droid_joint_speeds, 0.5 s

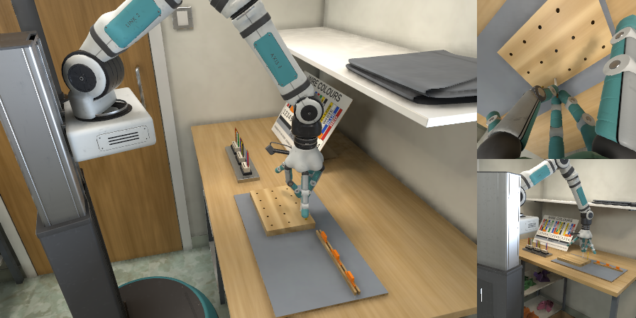R joints 32 45 101 0 33 -17, 511 -284 93, 0 0 -100, 97 -26 0, 3, tips 0 -8 148, 113 -37 130, 6 8 149, -6 8 152, -111 -36 131. Torso joints 774. Base. Camera 23 -912 630, 37 80 -48, 90 -44 -4

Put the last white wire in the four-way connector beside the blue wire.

[-0.15, -0.32, 0.29, 0.00, 0.03, 0.05, 1.00, 0.000, 0.017, -0.009, -0.017, 0.006, 0.014, -0.004, -0.005, -0.012, 0.007, -0.010, -0.014, 0.021, 0.006, 0.018, 0.000, 0.000, 0.000, 0.000]
